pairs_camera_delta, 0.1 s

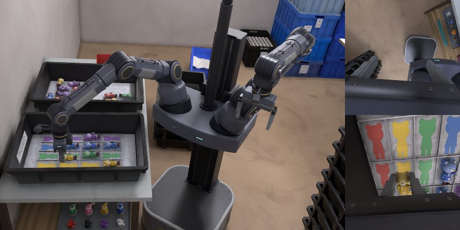R -463 176 1591, -9 80 59, -12 -60 79, 30. L 300 19 1399, -9 80 59, -86 -36 35, 110. Base. Camera 1184, 9 -80 -59

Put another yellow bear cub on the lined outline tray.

R: position x=-1 y=+3 z=+2 rotation rx=-0.1 ry=+0.0 rz=+0.0 grip=-8 | base forward=+0 left=+0 turn_left=+0.0
